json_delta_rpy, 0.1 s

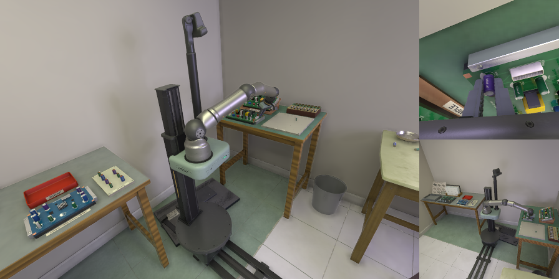R 95 727 33, -47 17 -87, -35 -94 1, 14. Base. Camera 676 -655 607, -56 68 -47, 79 60 -8

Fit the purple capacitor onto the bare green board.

{"arm": {"position": {"x": 0.1, "y": -0.1, "z": -2.0}, "grip": 0.00}}
